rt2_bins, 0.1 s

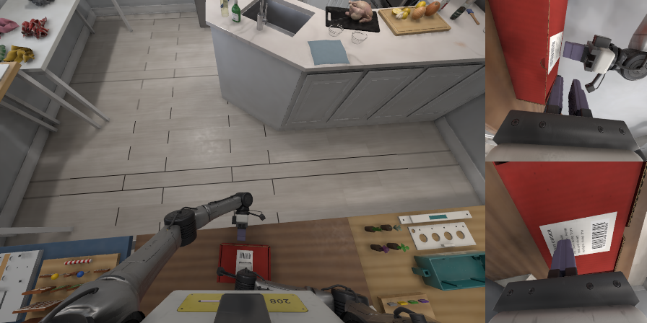R 18 -9 104, 0 0 -100, 100 -5 0, 0. L 158 6 119, -99 5 -12, -12 1 99, 13. Base. Head 0 69. Camera 215 0 955, 36 0 -93, 0 -100 0

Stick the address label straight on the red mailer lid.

0 130 128 124 128 128 128 255 135 137 134 128 124 128 219 128 128 128 128 128
